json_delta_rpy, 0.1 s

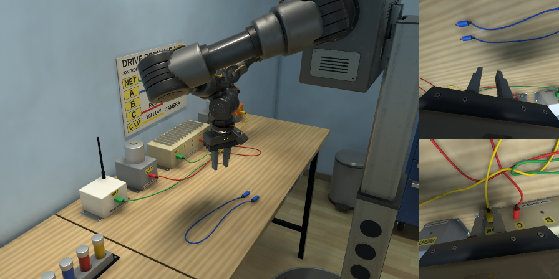R 574 -92 51, 29 1 -96, -4 100 0, 16. L 341 239 131, 9 -5 -99, 48 88 -1, 30. Base. Camera -166 1094 681, 49 -76 -42, -84 -54 0

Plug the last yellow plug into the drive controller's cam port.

{"right": {"position": {"x": 2.6, "y": -0.2, "z": 0.2}, "rotation": {"roll": -0.2, "pitch": 0.0, "yaw": 0.0}, "grip": 0.00}, "left": {"grip": 0.28}}
